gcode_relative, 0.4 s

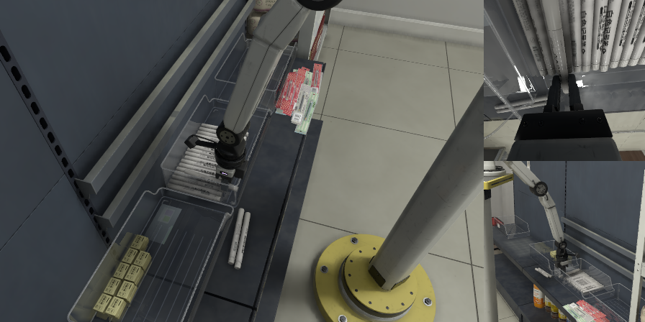R 355 -289 34, 7 -8 -99, -71 -70 0, 12. Camera 574 198 719, -31 -58 -75, -89 46 1

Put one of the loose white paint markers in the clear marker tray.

G91 G1 X-0.3 Y0.0 Z-0.4 A0.0 B0.0 C0.0 S27.1
